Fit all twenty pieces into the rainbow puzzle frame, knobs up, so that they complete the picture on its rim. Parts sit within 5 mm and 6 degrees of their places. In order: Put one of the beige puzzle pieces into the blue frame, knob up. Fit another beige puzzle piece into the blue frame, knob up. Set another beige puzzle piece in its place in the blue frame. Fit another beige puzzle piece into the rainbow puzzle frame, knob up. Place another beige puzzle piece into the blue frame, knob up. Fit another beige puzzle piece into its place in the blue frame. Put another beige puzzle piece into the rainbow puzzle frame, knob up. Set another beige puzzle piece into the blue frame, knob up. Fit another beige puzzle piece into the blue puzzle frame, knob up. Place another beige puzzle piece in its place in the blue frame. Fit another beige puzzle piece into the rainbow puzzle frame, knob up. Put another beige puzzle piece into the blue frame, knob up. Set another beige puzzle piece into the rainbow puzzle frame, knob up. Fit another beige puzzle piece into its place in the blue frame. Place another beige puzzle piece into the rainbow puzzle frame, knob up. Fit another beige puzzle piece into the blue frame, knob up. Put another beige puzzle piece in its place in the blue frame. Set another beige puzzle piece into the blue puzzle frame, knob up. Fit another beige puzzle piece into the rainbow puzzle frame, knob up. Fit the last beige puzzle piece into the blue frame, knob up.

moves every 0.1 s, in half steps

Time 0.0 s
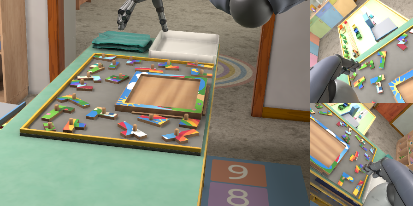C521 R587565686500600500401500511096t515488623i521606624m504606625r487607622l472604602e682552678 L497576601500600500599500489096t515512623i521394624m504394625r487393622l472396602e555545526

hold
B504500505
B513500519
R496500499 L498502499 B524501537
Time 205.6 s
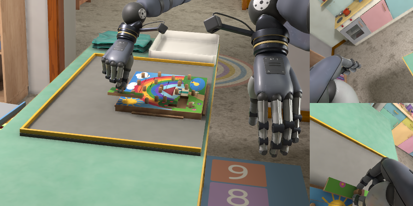C521 R483623604501600499464500407002t515535625i516559625m507544571r490541562l479540557e539558686 L551587453500600500497500600096t515512623i521394624m504394625r487393622l472396602e617531435

R535500507500462500500
R535500507500462500500
R536500508502462499500
R536500508502462499500
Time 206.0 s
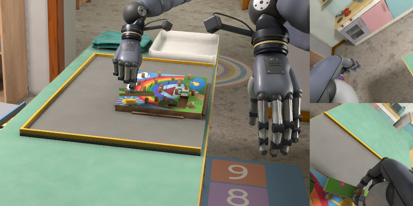C521 R491623605501600500492500400002t515535625i516559625m507544571r490541562l479540557e541558687 L551587453500600500497500600096t515512623i521394624m504394625r487393622l472396602e617531435

R537500506499462498500t501503499i500498500r500499501
R537500506499462498500e498494501
R535500507500462500500
R536500508500464500500
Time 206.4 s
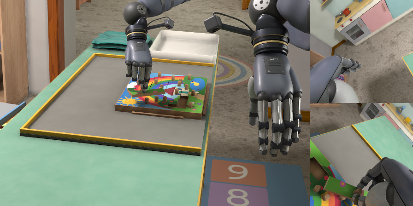C521 R499623607501600500521500402002t516535624i516559626m507544571r490540563l479540557e540557687 L551587453500600500497500600096t515512623i521394624m504394625r487393622l472396602e617531435

R535500507500464500500
R535498507500462500500
R537498506501462498500
R537500506501462498500
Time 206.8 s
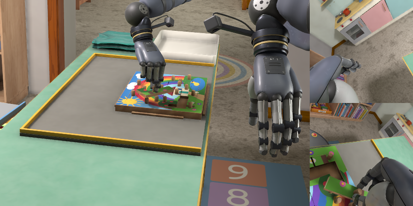C521 R507623608501600501547500412002t516535624i516559626m507544571r490540563l479540557e540557687 L551587453500600500497500600096t515512623i521394624m504394625r487393622l472396602e617531435

R535500507500462500500
R535500507500462500500
R537500506502464499500
R537500506502464499500
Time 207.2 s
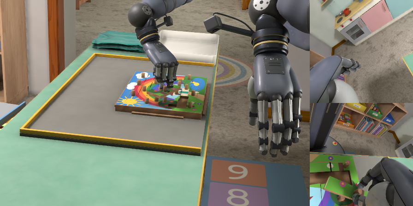C521 R515623610501600502570500429002t516535624i516559626m507544571r490540563l479540557e539558686 L551587453500600500497500600096t515512623i521394624m504394625r487393622l472396602e617531435

R535500507499462498500
R536500508499462498500
R536500508500464500500e492498494
R533506507500466500500e490498493
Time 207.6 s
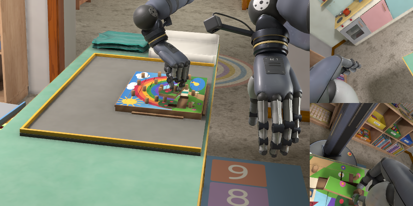C521 R523623611501600501588500452002t516535624i516559626m507544571r490540563l479540557e538558685 L551587453500600500497500600096t515512623i521394624m504394625r487393622l472396602e617531435

R531510506502468499500
R521512502502478499500
R513512501500486500500
R507508502
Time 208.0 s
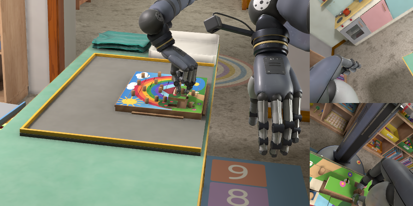C521 R528625612500600502595500468002t516535624i516559626m507544571r490540563l479540557e537559683 L551587453500600500497500600096t515512623i521394624m504394625r487393622l472396602e617531435

hold
hold
hold
R498510501497500497500
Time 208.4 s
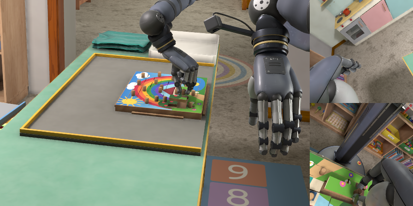C521 R528626612500600502595500469002t516535624i516559626m507544571r490540563l479540557e537560683 L551587453500600500497500600096t515512623i521394624m504394625r487393622l472396602e617531435

R496518501496500493500
R498520501496500495500
R498516501
R500512500
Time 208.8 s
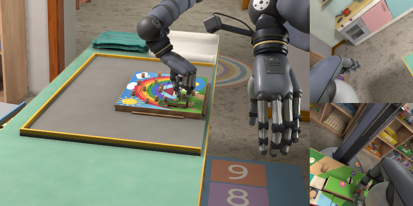C521 R528630612504600500595496469002t516535624i516559626m507544571r490540563l479540557e537561682 L551587453500600500497500600096t515512623i521394624m504394625r487393622l472396602e617531435

R500510500
R500510500
R500510500
R500508500
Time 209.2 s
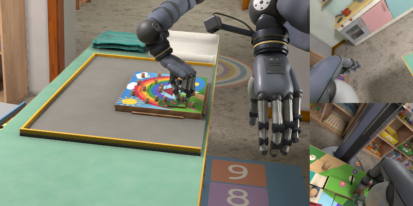C521 R527632612503600500595497469002t516535624i516559626m507544571r490540563l479540557e537562682 L551587453500600500497500600096t515512623i521394624m504394625r487393622l472396602e617531435

R500506500
R500504500
R500502500
hold
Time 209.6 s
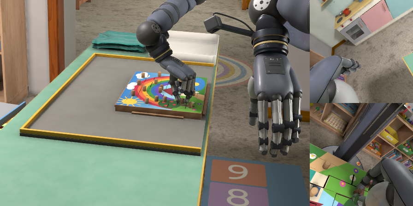C521 R527633612503600500595497469002t516535624i516559626m507544571r490540563l479540557e537563681 L551587453500600500497500600096t515512623i521394624m504394625r487393622l472396602e617531435

hold
R500502500t500501500i500498500
Rt499500500i500499500
Rt500498500i500502500
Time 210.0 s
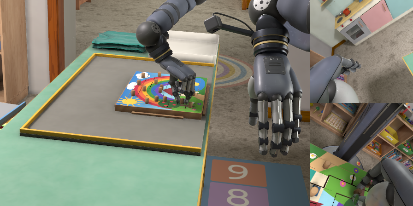C521 R527633612503600500595497469002t515535625i516559626m507544571r490540563l479540557e537563681 L551587453500600500497500600096t515512623i521394624m504394625r487393622l472396602e617531435

R500498500t500497500i500503500
R500488500t500496500i499505500
R500478500t500492500i499508500m500500501r500500501l500500501
R499468496500502500500t500493500i500507499m500500502r500500502
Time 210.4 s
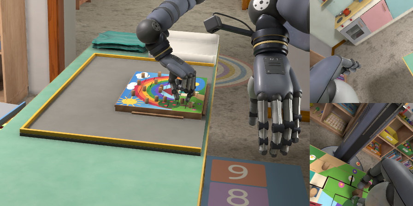C521 R527631612503600500595497469009t515530625i515564626m507544571r490540563l479540557e537562682 L551587453500600500497500600096t515512623i521394624m504394625r487393622l472396602e617531435

R495460489500506500500l500500501
R487456477501512502500m500500502r500500502l500499501
R483456463501520502500t500499500
R477458450500528500500
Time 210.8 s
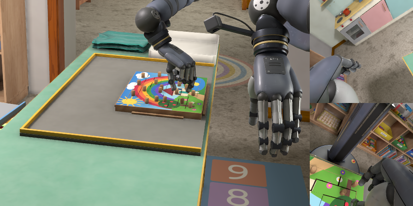C521 R525622607502600500592498460016t515525625i515569625m507544573r490540566l478539559e535560681 L551587453500600500497500600096t515512623i521394624m504394625r487393622l472396602e617531435

R471460444501532502500l500500501
R471460442501534502500
R470460440499534502500e477490479
R473460441501534502500
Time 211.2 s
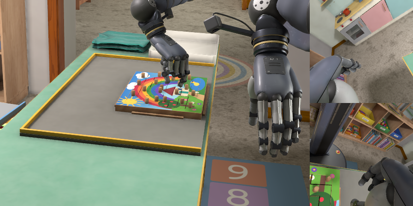C521 R519613595501600499579499439017t515525625i515569625m507544574r490540566l478539560e531559677 L551587453500600500497500600096t515512623i521394624m504394625r487393622l472396602e617531435

R473460443501532502500m500499501
R474464445501530502500
R475468451501528502500
R482476466499520502500
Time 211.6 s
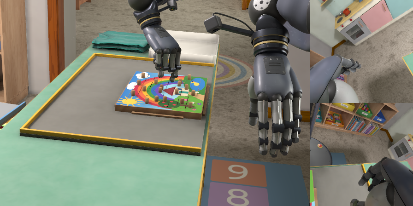C521 R513605583500600500563500422016t515525625i515569625m507543575r490540566l478539560e526558671 L551587453500600500497500600096t515512623i521394624m504394625r487393622l472396602e617531435

R490484480498512501500
R497492490500506500500
R499498498
hold
